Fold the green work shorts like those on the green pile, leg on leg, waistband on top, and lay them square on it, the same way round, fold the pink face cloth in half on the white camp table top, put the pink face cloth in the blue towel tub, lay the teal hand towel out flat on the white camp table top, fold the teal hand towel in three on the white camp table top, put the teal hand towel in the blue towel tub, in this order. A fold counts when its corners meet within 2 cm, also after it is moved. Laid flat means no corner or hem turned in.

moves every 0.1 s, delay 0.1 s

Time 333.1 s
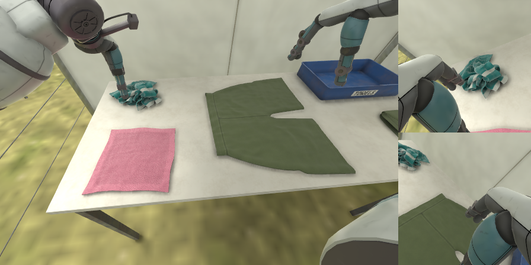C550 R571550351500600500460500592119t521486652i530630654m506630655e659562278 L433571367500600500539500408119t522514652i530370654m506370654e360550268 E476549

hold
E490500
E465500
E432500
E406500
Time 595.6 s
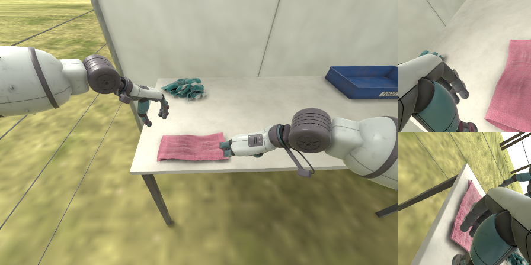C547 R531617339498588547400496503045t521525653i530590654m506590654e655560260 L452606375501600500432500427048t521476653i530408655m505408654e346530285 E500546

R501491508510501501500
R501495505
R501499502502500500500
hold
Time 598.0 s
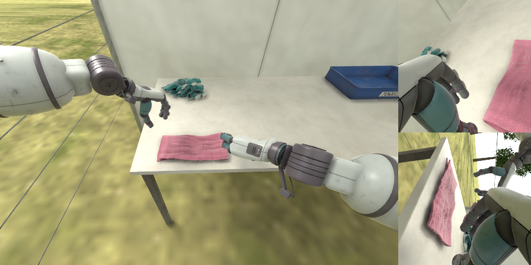C547 R530613348500564577404480517045t521525653i530590654m506590654e656575248 L454606374500600498438499421049t521477653i530407655m505407654e347530286 E500546

R497493511490508507500m500501500 L504501498500494500500
R496493511490509507500 L504501498500494500500
R496494511490509507500 L505501498499494500500
R496493511489509508500 L505502498499493501500
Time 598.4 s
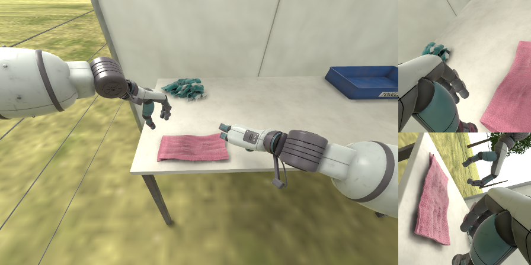C547 R529611352502574567409474532045t521525653i530590654m506591654e653576254 L455607373500600498445498416049t521477653i530407655m505407654e348530287 E500546

R496494512489510508500t500499500i500501500 L505502498499493501500
R496496512489510508500 L504502498499493500500
R495496512489510508500 L504503498500493500500
R495496513488510508500 L504503498500493500500
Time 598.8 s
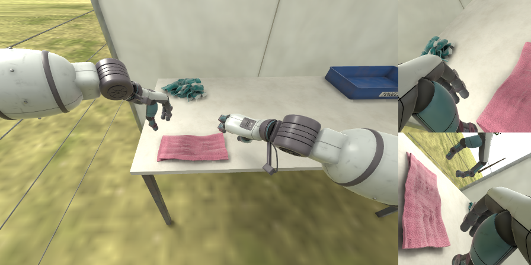C547 R527609356501585553418470550046t521525653i530591654m506591654e649579261 L457608372500600496454496411049t521477653i530407655m505407654e349531289 E500546

R495498512488511508500t500499500i500501500m500501500 L504503498499493501500e505498506
R494499512489512506500 L504504499499493501500e506497507
R494500513489514504500 L504504499499493500500
R491500514489514502500 L503505499499493500500
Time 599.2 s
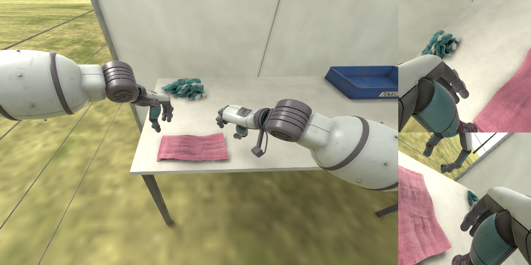C547 R524609361500593537431473567048t521524653i530592654m506592654e644582268 L459609371500600495464495407049t521477653i530407655m505407654e351530291 E500546

R490501514489514502500m500501500e477507528 L502504499499493500500
R490501514490514502500 L502505499499494501500
R491503513490513502500 L503505499500494501500
R490504512490513501500 L503505500500493501500
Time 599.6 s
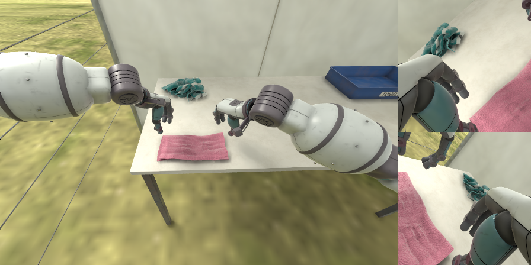C547 R521609366502598521448483584048t521524653i530592654m506593654e634586279 L460611371500600494474494404049t521477653i530407655m505407654e353531293 E500546

R490504511491513501500t500499500i500501500 L502505500499493500500
R491505509491512502500 L502505500499494500500
R493506508491511502500 L502506500499495501500
R494506506492511501500 L502509500500495501500
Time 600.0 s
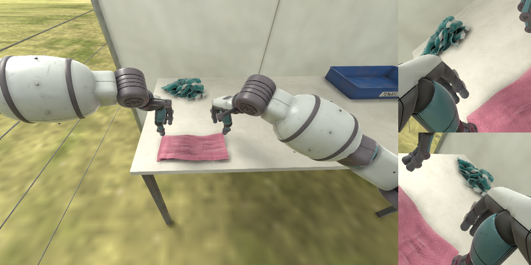C547 R517612370502600506465495593049t521523653i530593654m506593654e625589288 L461613370500600493483493402049t521477653i530407655m505407654e355532295 E500546

R495507505493510501500 L502512500500495500500
R495509503493509501500 L501515500499496500500e505504505
R496512502494508500500 L501514501499496500500
R497519501496507500500 L501513500499496500500
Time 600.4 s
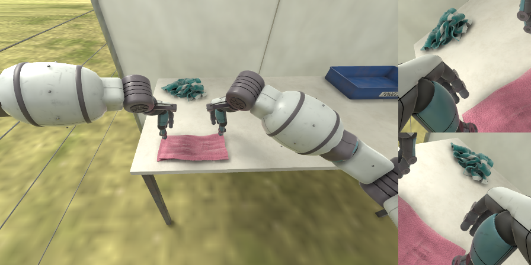C547 R515615372500600495479505598049t521523653i530593654m506593654e618592293 L462619371500600492490492401049t521477653i530407655m505407654e357535298 E500546

R498525500497506500500 L501513499499497501500
R499517500 L501507500500498501500
R499505500500501499500 L500502500
R500500500
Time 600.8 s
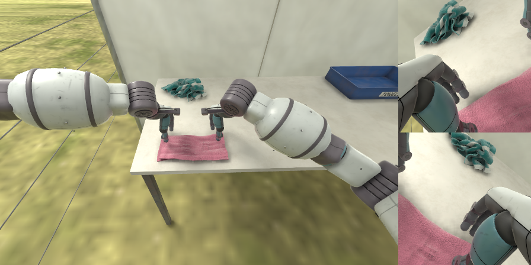C547 R514623372500600491485509599049t521523653i530593654m506593654e614595293 L462623371500600491494491401049t521477653i530407655m505407654e359537299 E500546

hold
hold
R500503500 L500503500
R500506500 L500506500
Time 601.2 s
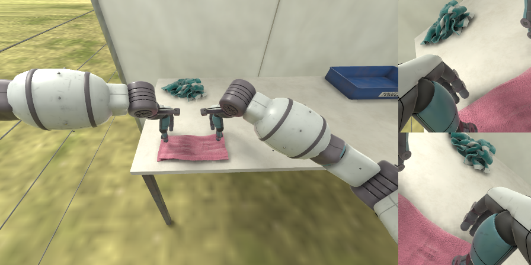C547 R514623372501600491486509599049t521523653i530593654m506593654e614595293 L462623371500600491494491401049t521477653i530407655m505407654e359537299 E500546

R500508501e502501499 L500508500500501500500
R500509501e502501498 L500509500
R500508501500501501500e501502498 L500509500
R500507500 L500507500501500499500
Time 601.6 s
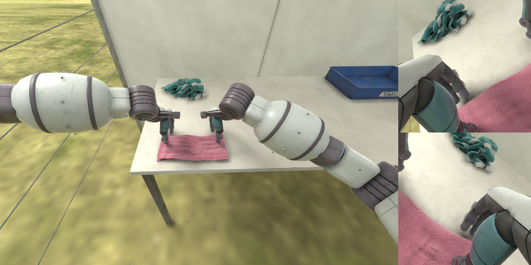C547 R514626372501600491486509599049t521523653i530593654m506593654e614596293 L462626370500600491493491401049t521477653i530407655m505407654e359539299 E500546

L500504500
R500501500
hold
hold
hold
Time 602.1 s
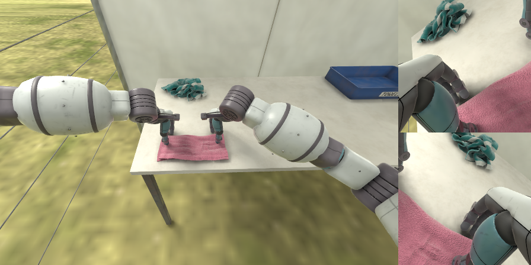C547 R514628372500600491486509599049t521523653i530593654m506593654e615596292 L462628371501600492493492401049t521477653i530407655m505407654e359540299 E500546

R500501500 L500501500
R500503500 L500503500
R500504500 L500504500
R500503500 L500503500
R500503500 L500503500
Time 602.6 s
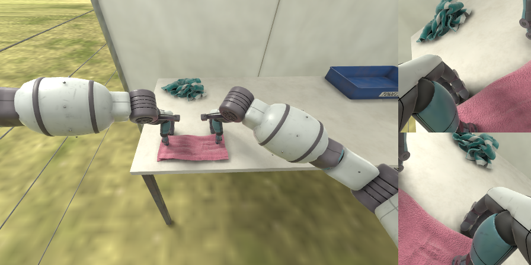C547 R514629372500600491486509599049t521523653i530593654m506593654e615597292 L462629371501600492493492401049t521477653i530407655m505407654e359540299 E500546

R500503500 L500503500
R500503500
Rt501500500 L500503500i500499500
Lt501501500
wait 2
R500503500 L500503500499500500500t500499500i499500500
R500504499t501504500i500498500m500499500 L500503499t501495500i500503500m500501500
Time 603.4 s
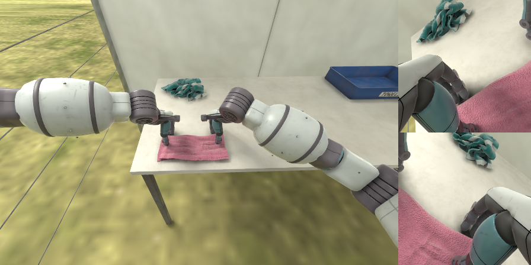C546 R514629372500600492486508599049t521523653i530593654m506593654e615597292 L462629371501600492493492401050t521478653i530407654m505407654e359541299 E500546

R500503498499500499500t501511498i500494499m500497499 L500504498498500501500t501488498i500507499m500503499
R500503498498500499500t502519497i500488498m500494499 L499504498t502481497i500512498m501506499
R500503498t501517497i500488498m500494499 L499503498498500500500t501482496i500512498m501507499
R501502499498500500500t501518496i500488498m500493499 L499503498498500500500t501481495i500513497m500508498
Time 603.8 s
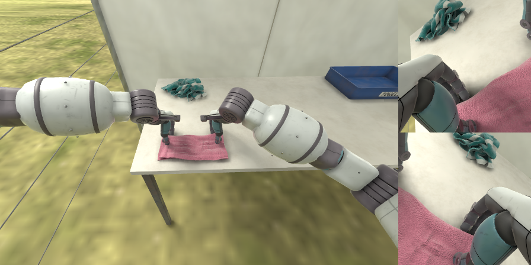C546 R514629371500600491486509599037t522532652i530588653m506590654e614597292 L462629370500600491493491401036t522468652i530413654m506410654e359541300 E500546

R501502499t501515496i500490498m500492499 L500502498t501485496i500510498m500508499
R501502499499500500500m500493499 L500502498499500500500t501491498
R500502498499500499500t501508498i500493499m500494499 L500502498499500500500t501493499i500506499m500505500
R500502498499500499500t500503500i500495500m500496500 L499502498498500500500t500495500m500504500
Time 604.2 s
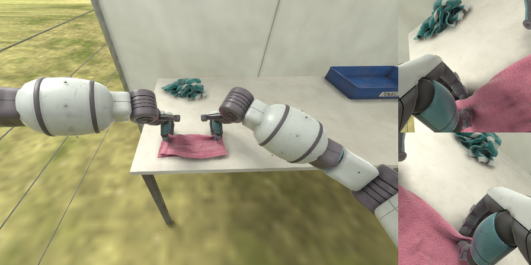C547 R514630370500599488486512598009t523549648i530576652m506581652e614597292 L462629369501599488493489401011t523453649i530424652m506419653e359540299 E500546

R500502499499500500500t500503500m500497500 L500503498t500495499i500506499m500504499
R501502498498500500500i500495499m500497500 L500503498t500495499m500504499
R501503498i500494499m500496500 L500503498499500500500t500494498i500507499m500505499
R500503498t500502500i500495499m500497500 L499503498498500500500t500494499i500506499m500504500
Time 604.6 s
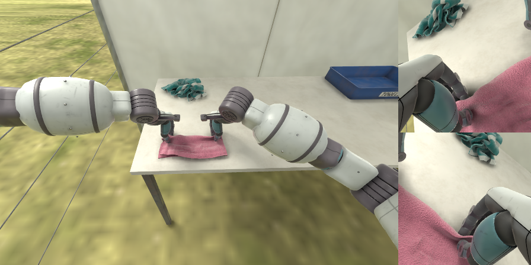C547 R514630370501599487486513598006t523550649i530575653m506578653e614597292 L462630368501599487493487401009t523452650i530425652m506421653e359540299 E500546

R500503498498500500500t500508498i499491498m500495499 L499503498t501489497i499509498m500506499
R501503497t500509498 L499503498498500501500t501487496i499510497m500506499
Rt501511497i500490497m500495499 L500503497t501486495i499511497m500507498
R501503498498500499500t501512496i500489496m500495498 L500503497
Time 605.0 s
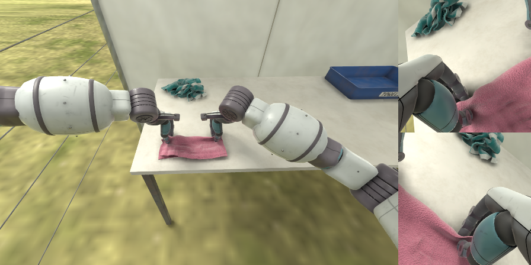C546 R514630369501599485486515598004t523550649i529574653m506575653e614597292 L462629368500599485493485401007t522452650i530427653m506423653e359540300 E500546

R501504498t501512496i500488496m500494498 L499503497499500500500t502485495i500511497m501506498
R500503498t501512496 L499504498498500500500
R501503497498500499500 L499504498i500511496m501506498
Rt501513495i500487496m501494498 L499503498498500501500t502484494m500507498
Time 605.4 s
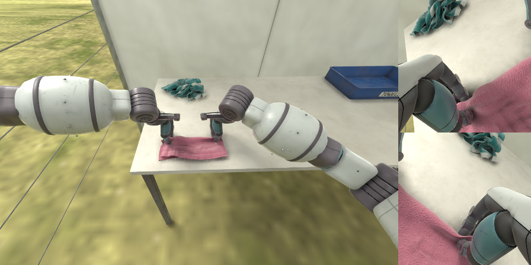C546 R514630368501599484487516598003t523551650i530574653m505574653e614597293 L462629367501599484493484402006t522453651i530428653m506424653e359540300 E500546

R501503498 L499503497
R501504497498500500500
L499503498499500500500i500511496
R500503498t500514495i499487495m500494498 Lt501483494
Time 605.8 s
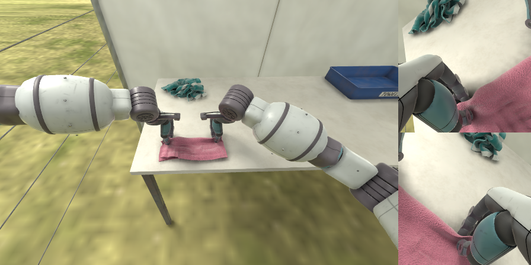C547 R514629367501598482487518597002t524551650i530574654m506574653e614597293 L462629366500598482493482402006t522453651i530428653m506425653e359540300 E500546

R500503499
hold
Ri499486496
hold
Rm501494498 Li499512496m500507498
Rt501515495i500486495m501493498
Rt501516494
Rm500493497 Lt502482494
Ri499485495
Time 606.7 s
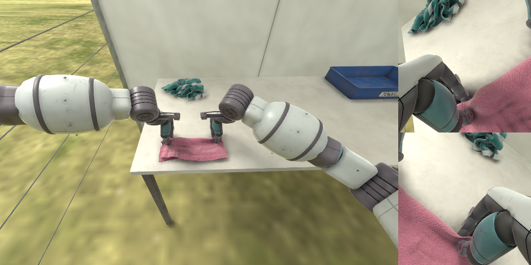C546 R514629367501598481487519597002t524550651i530573654m506573654e614597293 L462629366500598481493482402005t522453651i530429653m505426653e359540300 E500546

hold
R501501499 L499501498i500512496m501507498
R501496497t501517494 L500497496t502482493
R500491496500499500500 L501491494i500513496
R499486495500499500500i500485494m500493497 L501486494499499500500t501481493
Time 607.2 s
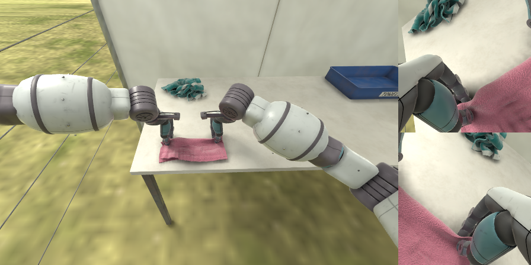C547 R514628366501598481486519597002t523550651i530572654m506572654e614596292 L462628364500598481493481402005t523453652i530429653m506427654e359540299 E500546

R500483494t501518493 L502483494m500507497
R500482494m501492497 L501482494500500500500i499512495
R500480494 L501481494501500500500t501480492e497489497
R500478494501500500500 L500479493502500500500
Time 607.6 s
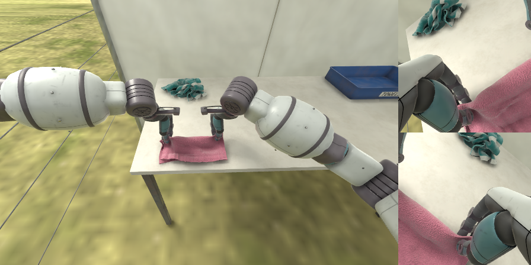C547 R514621364501598481486519597001t524550651i530573655m506572654e614594293 L463621362500598481494481402004t523453652i530430653m506428653e358537298 E500546

R500477494502500500500i499484494 L500477493502500500500
R500477494502499500500e503490503 L500476493502500500500
R500476495502499500500e503489504 L501476495502500500500
R500475498502500500500e501489506 L501476497502500500500
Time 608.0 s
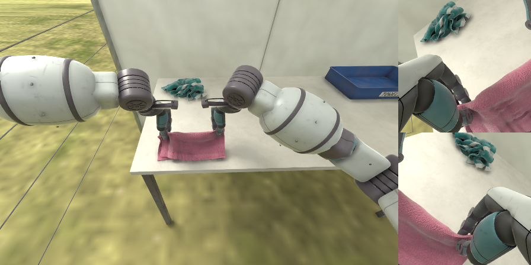C547 R514611361501599484485516598001t524550651i530573655m506572654e615591295 L463611359500599485494485401004t523453652i530430653m506428653e355533296 E500546

R500476501502500500500e499490507 L500476501502500500500
R499475505502500500500e498489509 L499474506
R499474508502500500500 L499475508501500500500
R499475511 L500475511502500500500
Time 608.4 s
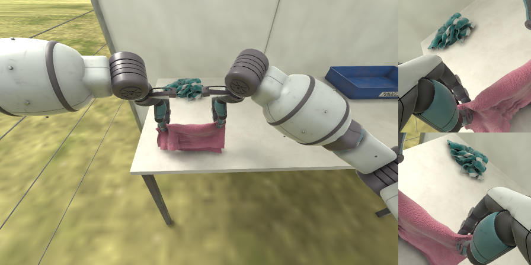C547 R514600362501599488485512598001t524550651i530573655m506572654e615587298 L463600360501599487494487401004t523453652i530430653m506428653e354528294 E500546

R500476514502500500500 L500476514502500500500e502488501
R500479515502500500500 L499478516502500500500e503487502
R500481516502500500500 L500480516502500501500
R499484516502500500500 L500484515502500501500
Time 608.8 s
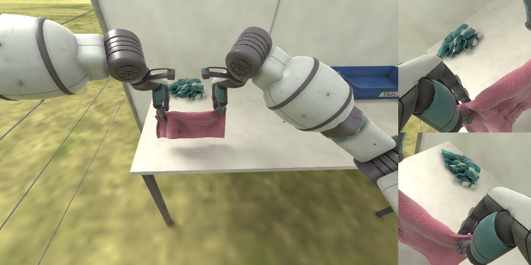C547 R514591368501599490485510598001t524550651i530573655m506572654e613582302 L462591366500600490494490401004t523453652i530430653m506428653e355523295 E500546

R499484517 L500485516
R499487517502500500500 L498487518501500500500
R499488518 L498488518502500499500
R499489518 L499489518
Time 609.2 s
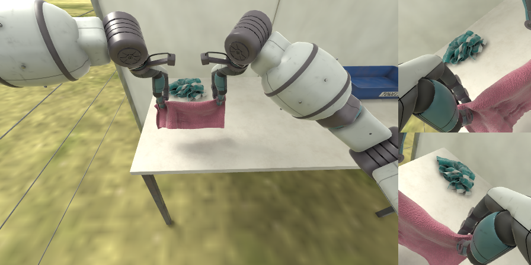C547 R514584376501600492485508599001t524550651i530573655m506572654e610578306 L462584374500600492494492401004t523453652i530430653m506428653e357521296 E500546

R499491517501500500500 L500491518501500500500
R500493517 L500492518e506494505
R500494516502500500500 L500494516501500500500
R500495514 L499495514502500500500
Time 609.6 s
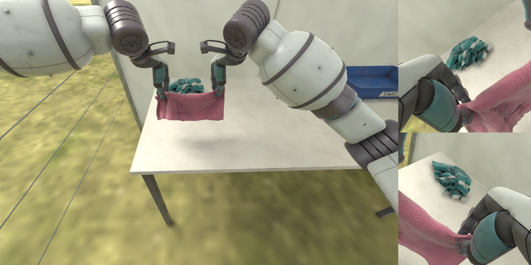C547 R514580383501600493485507599001t524551651i530573655m506572654e607575309 L462580381500600493494493400004t523453652i530430653m506428653e360519298 E500546

R499496510e498493503 L498496510
L499498505
R500499501
hold
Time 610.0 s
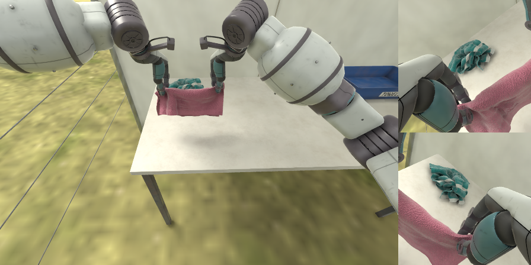C547 R513579387501600494485506599001t524551651i530573655m506572654e606573311 L462579385500600494494494400004t523453652i530430653m506428653e361519299 E500546

hold
hold
hold
hold
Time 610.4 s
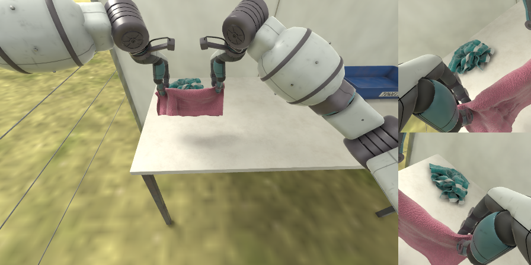C547 R513579387501600494485506599001t524551651i530573655m506572654e606573311 L462579385500600495494495400004t523453652i530430653m506428653e361519299 E500546

hold
hold
hold
hold
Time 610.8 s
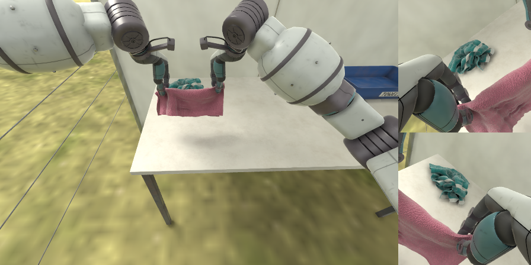C547 R513579387501600494485506599001t524551651i530573655m506572654e606573311 L462579385500600495494495400004t523453652i530430653m506428653e361519299 E500546

B500499500
B501498500
B501496500
B501495500
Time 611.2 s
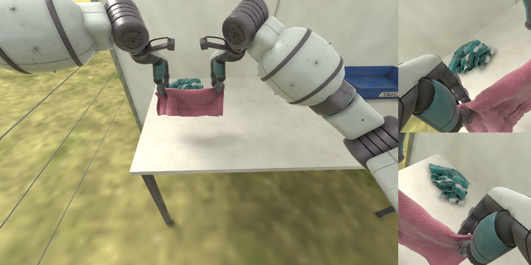C547 R513579387501600495485506599001t524551651i530573655m506572654e606573311 L462579385500600495494495400004t523453652i530430653m506428653e361519299 E500546

B501494500
B502492500
B502491500
B502490500
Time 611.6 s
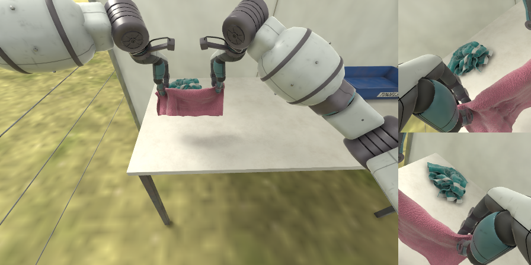C547 R513579387501600495485506599001t524551651i530573655m506572654e606573311 L462579385500600495494495400004t523453652i530430653m506428653e361519299 E500546

B502488500
B503487501
B503486501
B503485500
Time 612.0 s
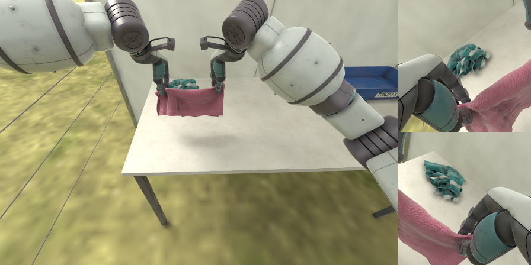C547 R513579387501600495485506599001t524551651i530573655m506572654e605573311 L462579385500600495494495400004t523453652i530430653m506428653e360519299 E500546

B504483500
B504482500
B504481500
B504479500
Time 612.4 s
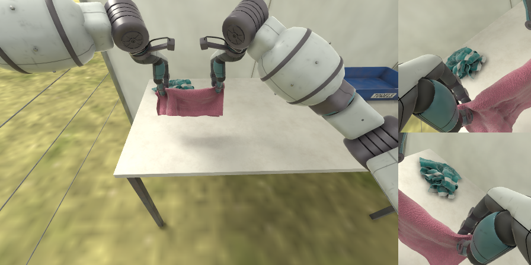C547 R513579387501600494485506599001t524551651i530573655m506572654e605573310 L462579385500600495494495400004t523453652i530430653m506428653e360519299 E500546

B505478501
B505477501
B505476500
B505475500
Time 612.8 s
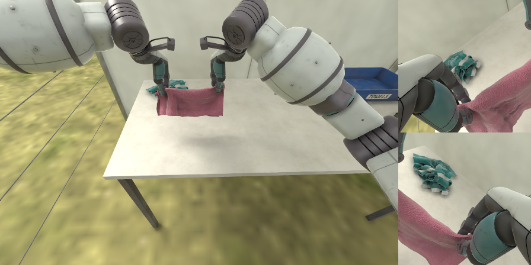C547 R513579387501600494485506599001t524551651i530573655m506572654e605573310 L462579385500600495494495400004t523453652i530430653m506428653e360519299 E500546

B505474500
B506473501
B506472501
B506471500
